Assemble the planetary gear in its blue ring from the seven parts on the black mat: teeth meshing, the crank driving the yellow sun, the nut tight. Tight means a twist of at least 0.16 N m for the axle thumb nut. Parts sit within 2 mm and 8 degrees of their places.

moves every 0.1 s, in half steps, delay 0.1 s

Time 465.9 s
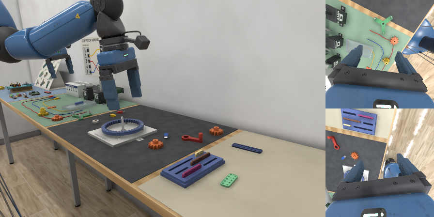C515 R477537400511599504458508410094e396498420 L372537559514599503445510417094e299503517

hold
B500498500
B500493500
B500486500
B500478500
B499471500
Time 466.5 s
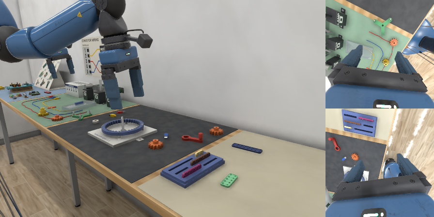C515 R479536397512599504458508410094e398498418 L374537557515599502445510417094e301503515

B499465500
B499461499
B500457499
B500453500
B499450500
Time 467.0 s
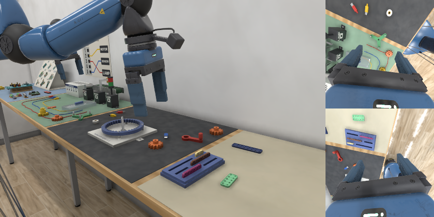C515 R496537383511599504457508410094e413498405 L391537543514599503445510417094e316503503

B499449500
B499449500
B500449500
B499451500
B499454500
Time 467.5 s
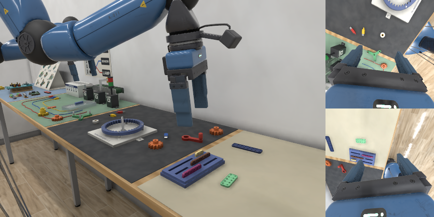C515 R518537365511599504457508410094e435498387 L413537525514599503445510417094e338503485

B499457499
B500462499
B500468500
B500474500
B500479500
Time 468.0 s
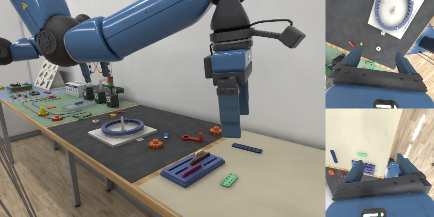C515 R535537351511599504457508410094e452498373 L430537511514599503445510417094e355503471

B500487500
B500494500
hold
hold
hold
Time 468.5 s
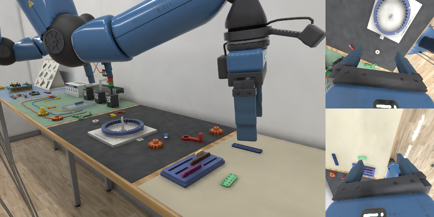C515 R538537348511599504457508410094e457498369 L434537509514599503445510417094e360503467

hold
hold
L489502506497496499460
L475504518496492495460
L453506536493488492460
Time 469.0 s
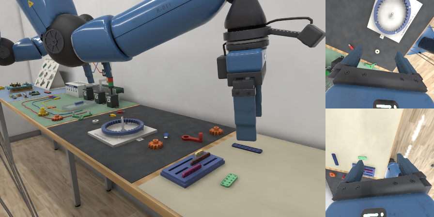C515 R538537348511599504457508410094e457498369 L432537510515599502447510416094e360503467

L435508549490484489500
L423510558488478485500
L418512562488476485460
L419512563488476485464
L419512565489476483500
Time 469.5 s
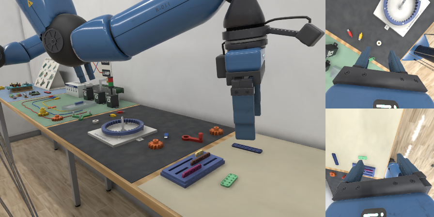C515 R538537349511599504457508410094e457498369 L413540524528596496464506407045e349505467

L418514566491474482500
L418512566491474482500
L418510566492476484500
L418512566494476483500
L423510564496476482500
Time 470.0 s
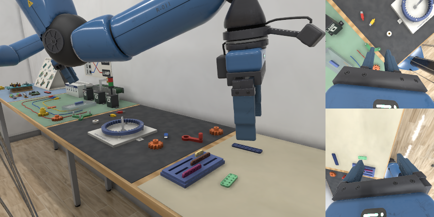C515 R538537348511599504457508410094e457498369 L390543542545589496488502401031e340506469

L433508556496478484500
L451506541498484490500
L468504524500490494500
L485502512
L495500504
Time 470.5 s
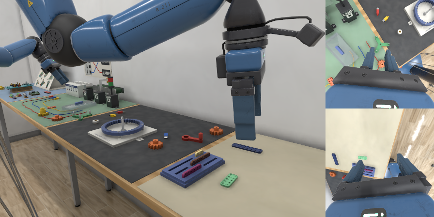C515 R538537348511599504457508410094e457498369 L375545554556583502504500400031e335505473

hold
hold
R500502500 L500502500
R500512500e500514500 L500514500e500514500
R498528501e500530500 L500528500e500530500
R498542501e498540501 L500542500e500540500
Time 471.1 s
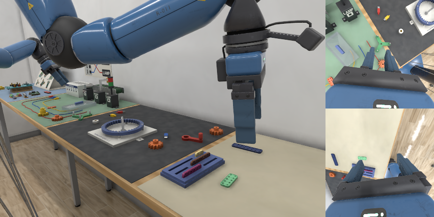C515 R538539348511599504457508410094e457499369 L375547554555583502504500400031e335506474

R500550500e498542501 L500550500e499540498
R500546500e500542500 L500546500e499540498
R500542500e500540500 L500542500e500540500
R500540500e500540500 L500538500e500540500
R500538500e500540500 L500536500e500540500
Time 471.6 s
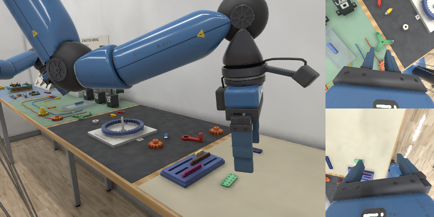C515 R538552349511599504457508410094e457510369 L375560554555583502504500400031e335517473

R500536500e500540500 L500538500e500540500
R500538500e500540500 L500540500e500540500
R499538498e500540500 L500538500e500540500
R499536498e500540500 L500536500e500540500
R500526500e502538499 L500526500e500540500
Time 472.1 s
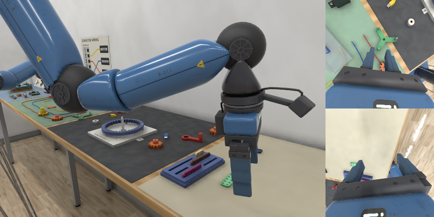C515 R538563348511599504457508410094e457521369 L375571554555583502504500400031e335529474

R500512500e502524499 L500512500e500524500
R500502500
hold
hold
hold
L504510499
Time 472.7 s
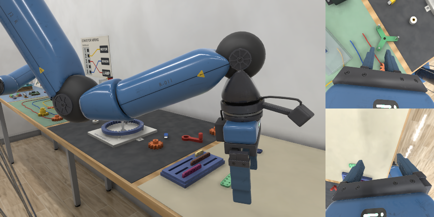C515 R538565348511599504457508410094e457527369 L375573554555583502504500400031e335534474

L511520500
L517532500
L522536503
L522534501
L517528500500500500484
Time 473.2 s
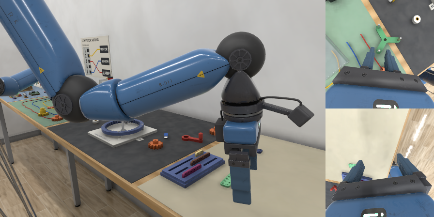C515 R538565348511599504457508410094e457527369 L379580554555583502504500400031e336534474

L515522499
L511516500
L506510500
hold
hold
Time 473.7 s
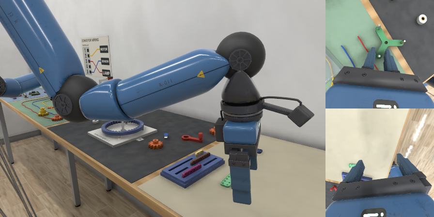C515 R538565348511599504457508410094e457527369 L383585554555583502504500400020e337534474

L500500500499500498485
hold
L500500500500500500500
hold
hold
hold
